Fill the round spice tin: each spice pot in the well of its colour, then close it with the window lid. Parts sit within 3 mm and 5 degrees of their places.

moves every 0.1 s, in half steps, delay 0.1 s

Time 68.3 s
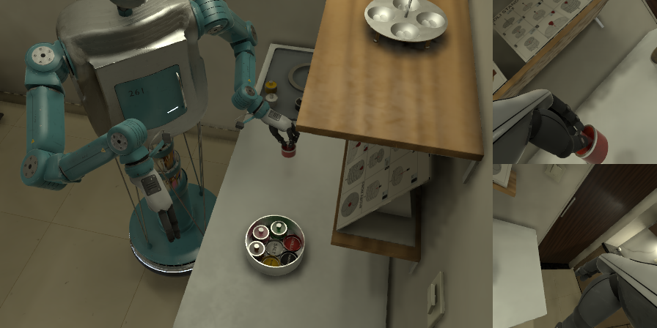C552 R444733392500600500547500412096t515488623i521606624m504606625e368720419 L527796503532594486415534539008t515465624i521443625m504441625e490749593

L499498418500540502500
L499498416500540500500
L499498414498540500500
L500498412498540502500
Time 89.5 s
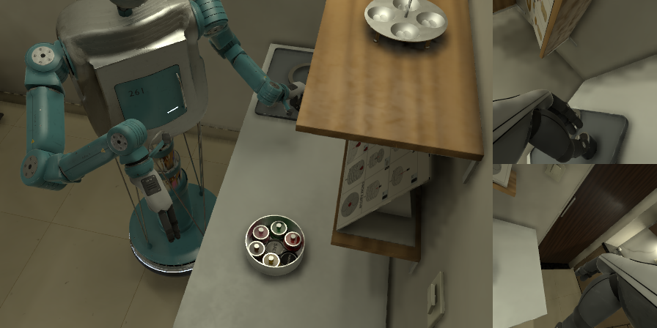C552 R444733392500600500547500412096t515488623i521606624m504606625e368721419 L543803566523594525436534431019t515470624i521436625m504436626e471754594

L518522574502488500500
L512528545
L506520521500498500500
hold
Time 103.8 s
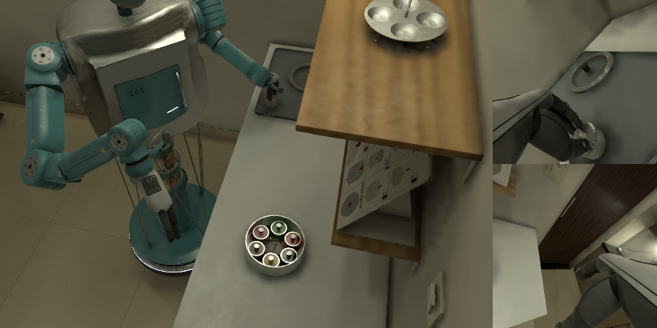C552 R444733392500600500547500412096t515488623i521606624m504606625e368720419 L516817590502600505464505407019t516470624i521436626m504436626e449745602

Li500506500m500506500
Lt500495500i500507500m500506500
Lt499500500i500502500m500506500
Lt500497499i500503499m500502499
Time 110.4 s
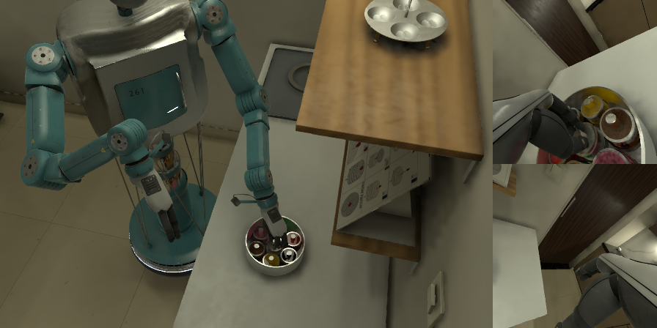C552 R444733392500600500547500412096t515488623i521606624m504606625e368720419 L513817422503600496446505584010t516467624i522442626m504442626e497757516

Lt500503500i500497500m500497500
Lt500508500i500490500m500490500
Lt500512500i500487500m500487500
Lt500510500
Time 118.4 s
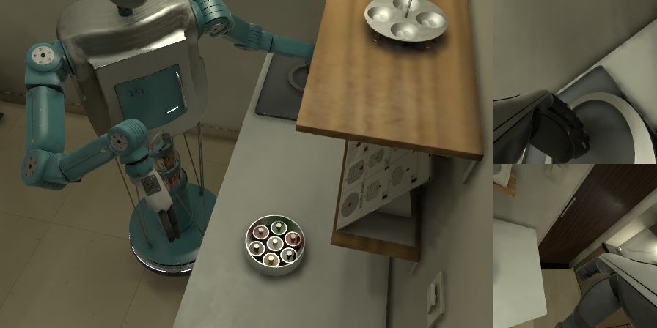C552 R444733392500600500547500412096t515488623i521606624m504606625e368720419 L560822628500600505504505400016t515470624i521440625m504438625e493749592

L500488500i499513495
L500470500
L500444498500502500500t502481493
L499418494500508500500t502480493i500514495m501506497e472476540
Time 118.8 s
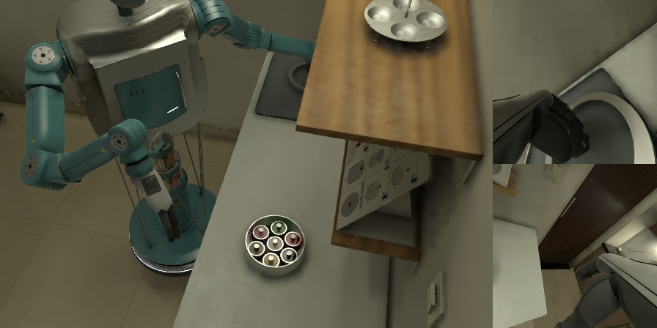C552 R444733392500600500547500412096t515488623i521606624m504606625e368720419 L560818628500600505504505400016t515470624i520440625m504439625e492748593

L492414471500514500500t502478492i500515495m501507497e464478541
L483434436500518500500t503476491i499517493m501508496e460492527
L476460408500522500500e461506511
L473480395500526500500m500509496e468510501
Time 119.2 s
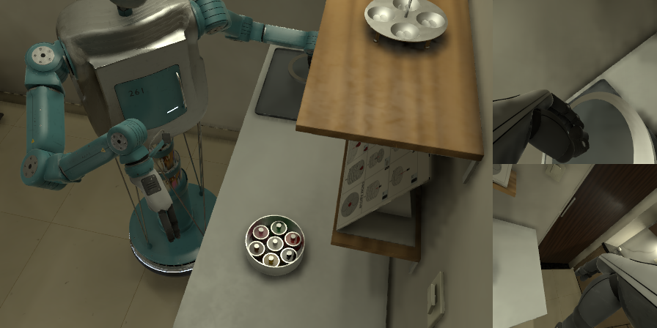C552 R444733392500600500547500412096t515488623i521606624m504606625e368721419 L559804621501600505495505400015t515469624i522441625m504438625e485745600

L471494391500528502500i499516494e474512496
L471500391500528502500e481514492
L473502389498530500500e487514493
L473500389498532500500e491512491
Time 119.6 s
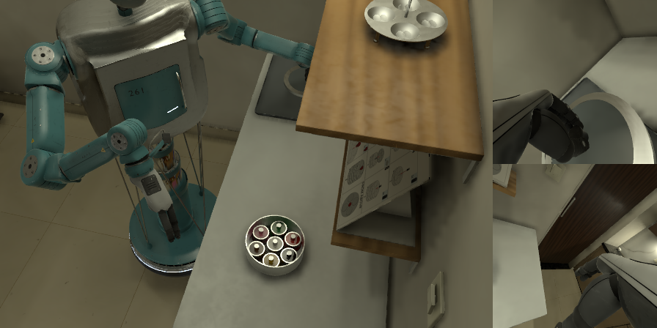C552 R444733392500600500547500412096t515488623i521606624m504606625e368720419 L553801596502600505473506404015t516469624i521440625m503439625e479747599

L471500391500534502500e497510490
L473500391500536502500e503510488
L473500391498536500500e509510487
L473500391498538500500e513510485
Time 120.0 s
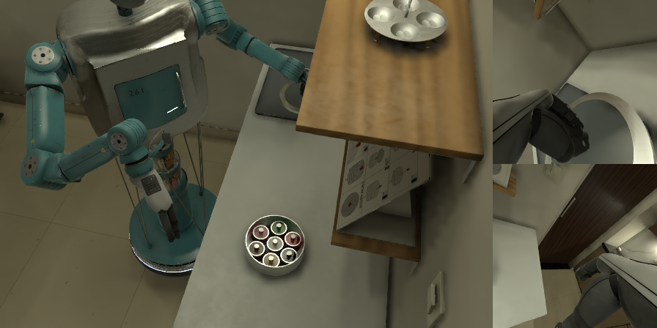C552 R444733392500600500547500412096t515488623i521606624m504606625e368720419 L548801573503600505450506414015t516469624i521440625m503439625e478750597

L473500393500538502500e518512481
L473500395500538502500e524512478
L475500397498538500500e526512474
L475500397498538500500e527514472
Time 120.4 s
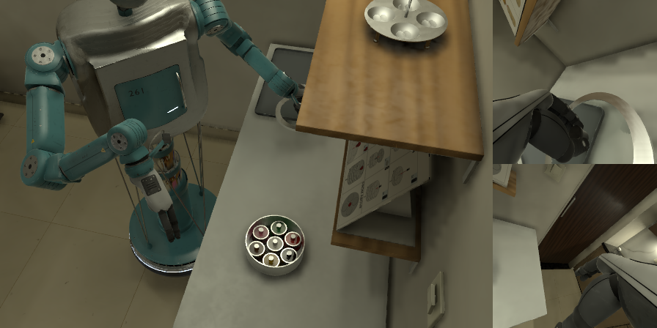C552 R444733392500600500547500412096t515488623i521606624m504606625e368720419 L542801550504600504428505431015t516469624i521440625m503439625e482752593

L475498399498538502500e527514466
L473498399500538502500e528516460
L475498399500538500500e528516456
L475500399498538500500t501477492e528516454
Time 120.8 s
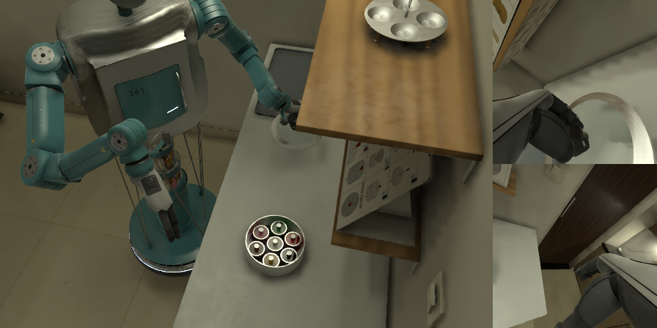C552 R444733392500600500547500412096t515488623i521606624m504606625e368720419 L537801529504600503412505454015t516469624i521440625m503439625e488755586

L475500399498538500500
L473500397498538502500
L473498395500538502500
L473498395500538500500
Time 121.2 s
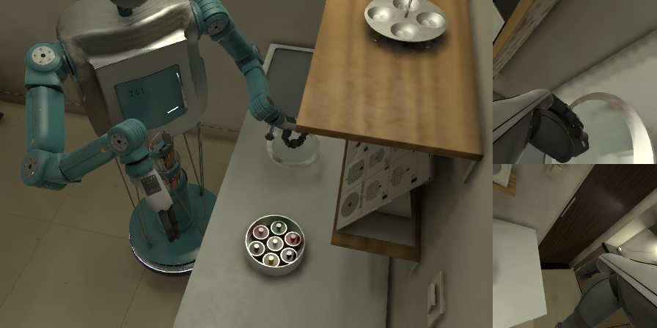C552 R444733392500600500547500412096t515488623i521606624m504606625e368721419 L532801507505600501402505480015t515469624i521440625m503439625e493759575

L473498395498538500500
L473500393498538502500e516510433
L471500393500536502500e514508429
L473498391500536500500e510506427
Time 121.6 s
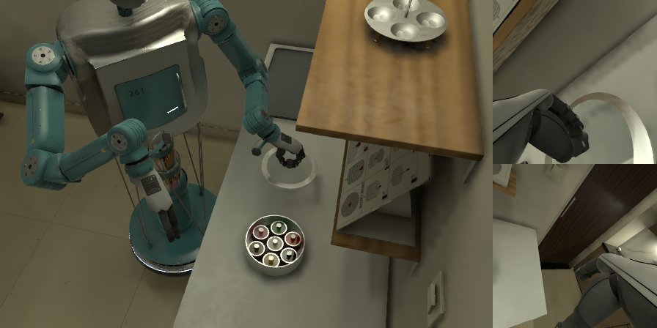C552 R444733392500600500547500412096t515488623i521606624m504606625e368721419 L527802484505600500400505507015t515469624i521441625m503439625e497762561

L471498391498534500500e504504426
L471498393498532500500
L471498393498530502500
L473498393498530502500
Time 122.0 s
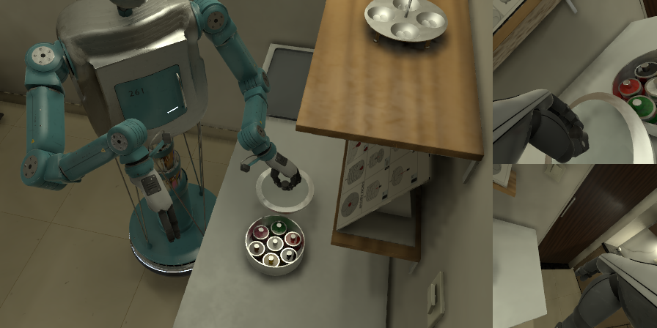C552 R444733392500600500547500412096t515488623i521606624m504606625e368720419 L522802461505600499405505531015t515469624i521441625m503439625e498763545

L473498393498528500500
L473500391500524500500
L473502393500522500500
L473504397498520500500
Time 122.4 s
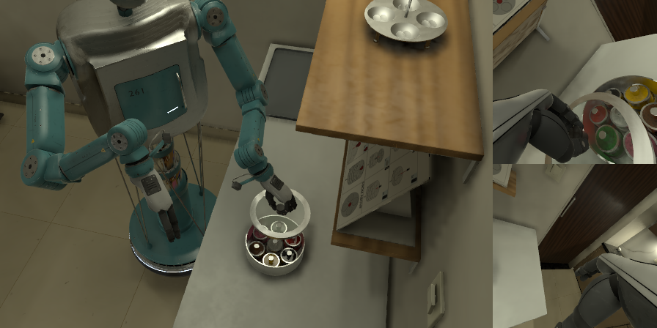C552 R444733392500600500547500412096t515488623i521606624m504606625e368720419 L517802438505600498413505549015t515469624i521441625m503439625e497761527

L477510416498514502500
L483518440498508502500
L491518467
hold
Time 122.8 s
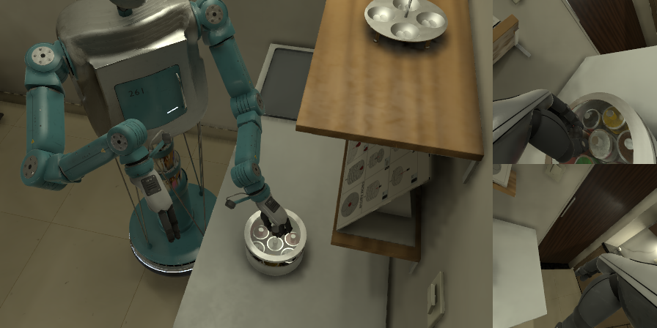C552 R444733392500600500547500412096t515488623i521606624m504606625e368720419 L513804422504600497418505556015t515469624i521441625m503439625e493757512

hold
hold
L500500500
hold
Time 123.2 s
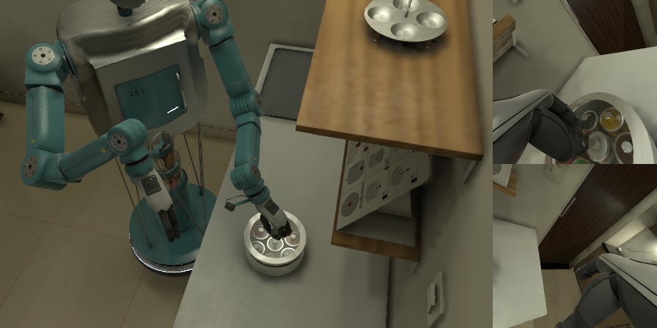C552 R444733392500600500547500412096t515488623i521606624m504606625e368721419 L513805422504600497418505556015t515469624i521441625m503439625e492757511

L500504498500500498500
L502506496
L502512496
L502516498
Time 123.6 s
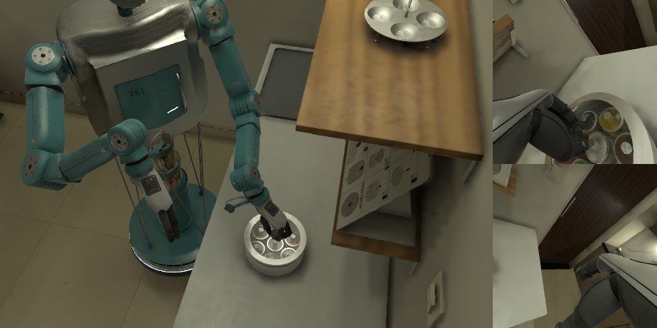C552 R444733392500600500547500412096t515488623i521606624m504606625e368721419 L513806421505600497418506556015t515469624i521441625m503439625e491756510

L500518500
L500518500
L500516500500500498500
L500512500
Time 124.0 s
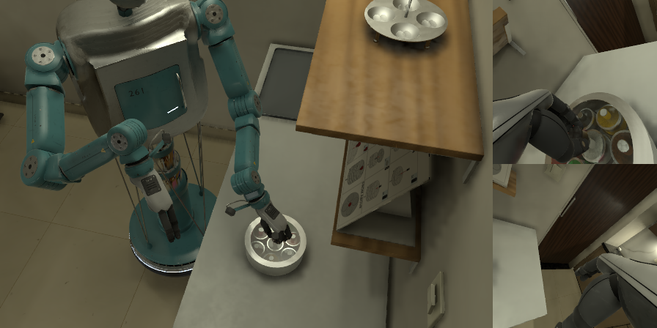C552 R444733392500600500547500412096t515488623i521606624m504606625e368721419 L513810421505600497418506556015t515469624i521441625m503439625e491756510

L500506500
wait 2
L500506502t501488496i500508497m501504498
Lt500499500i500500501m500501500
Lt500501500i500499500m500499500
Lt500501500i500498500m500498500
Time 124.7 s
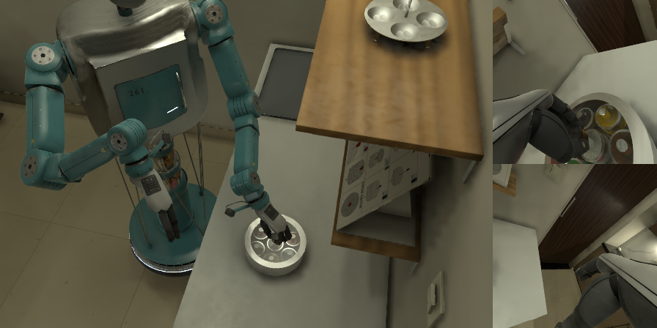C552 R444733392500600500547500412096t515488623i521606624m504606625e368721419 L513811421506600497418507556017t515471624i521440626m504438625e490757510

Lt500502500i500498499m500498500
Lt500502500i500497500m500497500
L500502500t500509500i500489500m500491500
Lt500514500i500486500m500489500
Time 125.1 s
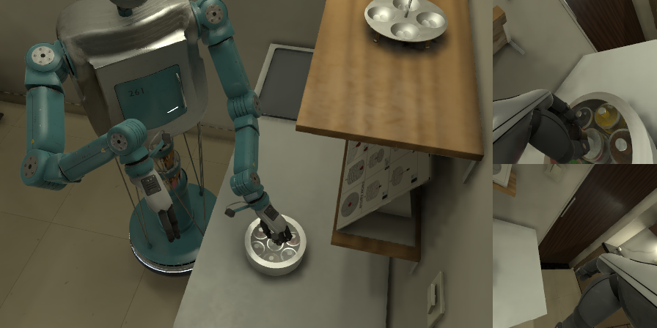C552 R444733392500600500547500412096t515488623i521606624m504606625e368721419 L513811421506600497418506556020t515472624i521437625m503436625e490757510

Lt500515500i500489500
Lt501513500i500495500
Lt501509500
hold
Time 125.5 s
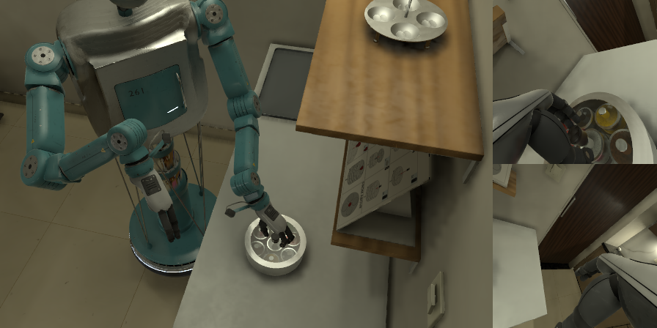C552 R444733392500600500547500412096t515488623i521606624m504606625e368721419 L513811421506600497418506556044t515484624i521425626m503425625e490757509

L500492500m501500500e508496501
L500472502t500502501
L498442502500500500500t500496501
L494418503t500493501
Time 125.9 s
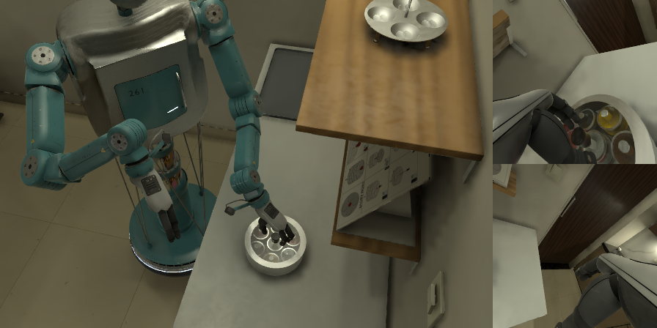C552 R444733392500600500547500412096t515488623i521606624m504606625e368720419 L513809421506600497418506556050t516490624i521425626m504425625e491756510

L481406512t500493500
L464410525
L457430532
L461452531e501506508
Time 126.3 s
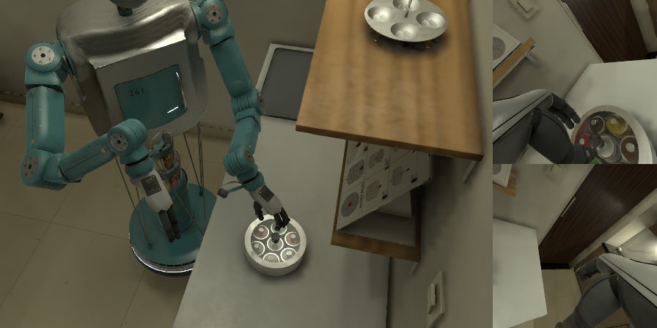C552 R444733392500600500547500412096t515488623i521606624m504606625e368720419 L507789424505600497418506556043t516483624i521425626m504425625e493756511

L472476522
L487490509
hold
hold
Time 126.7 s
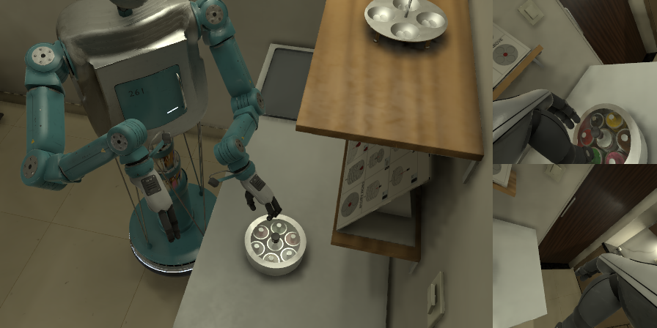C552 R444733392500600500547500412096t515488623i521606624m504606625e368721419 L503784428505600497418506556043t516482624i521425626m504425625e493757513

hold
hold
hold
hold
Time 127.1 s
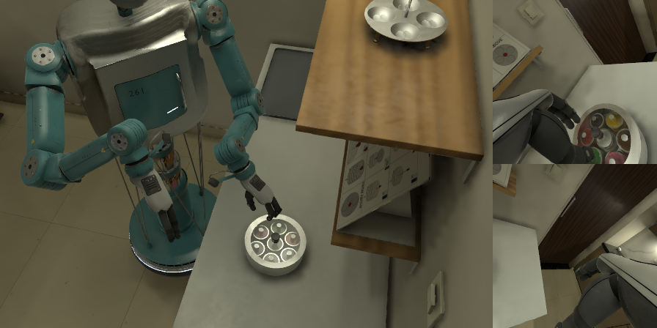C552 R444733392500600500547500412096t515488623i521606624m504606625e368721419 L503784428505600497418506556043t516482624i521425626m504425625e493757513

hold
hold
hold
hold
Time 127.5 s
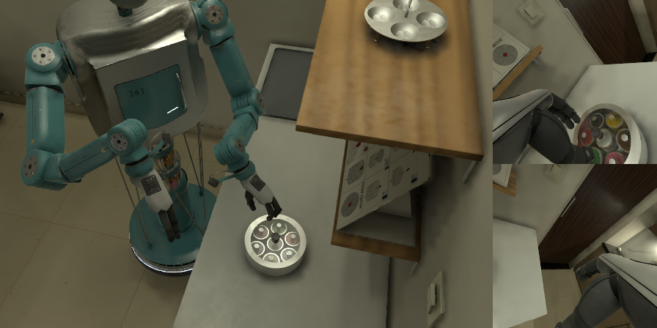C552 R444733392500600500547500412096t515488623i521606624m504606625e368721419 L503784428505600497418506556043t516482624i521425626m504425625e493757513

done
